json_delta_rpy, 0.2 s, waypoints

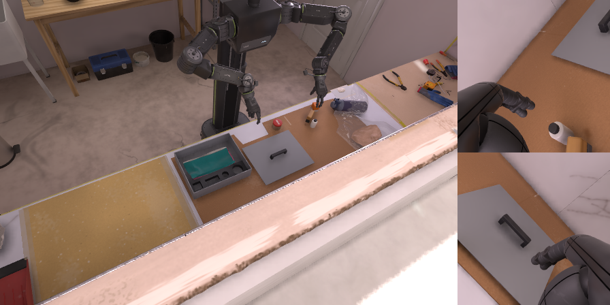R 453 -189 162, 0 -1 -100, 100 9 0, 81, tips 12 -10 103, 20 85 105, 6 89 105, -9 34 56, -18 33 50. L 503 200 162, 0 0 -100, -97 26 0, 81, tips 12 11 103, 20 -89 104, 5 -90 106, -8 -34 55, -18 -33 50. Base. Camera 1206 -849 1248, -46 32 -83, 49 87 7

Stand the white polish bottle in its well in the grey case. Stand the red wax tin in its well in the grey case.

{"right": {"position": {"x": 0.2, "y": -0.6, "z": -0.2}, "thumb": {"thumb_x": 0.0, "thumb_y": -0.1, "thumb_z": 0.3}, "index": {"index_x": 0.3, "index_y": 3.3, "index_z": -0.9}, "middle": {"middle_x": 0.1, "middle_y": 0.2, "middle_z": 0.0}, "ring": {"ring_x": 0.6, "ring_y": 0.1, "ring_z": 0.4}, "little": {"little_x": 0.4, "little_y": -0.4, "little_z": 0.3}}, "left": {"position": {"x": 0.2, "y": -0.6, "z": 0.0}, "rotation": {"roll": 0.2, "pitch": 0.0, "yaw": 0.0}, "thumb": {"thumb_x": 0.4, "thumb_y": -0.4, "thumb_z": 0.2}, "index": {"index_x": 0.0, "index_y": 0.1, "index_z": 0.1}, "middle": {"middle_x": 0.0, "middle_y": -0.2, "middle_z": 0.0}, "ring": {"ring_x": 0.0, "ring_y": 0.0, "ring_z": -0.2}, "little": {"little_x": 0.0, "little_y": 0.2, "little_z": 0.6}}, "base": {"forward": 1.1, "left": 36.2, "turn_left": -0.2}}
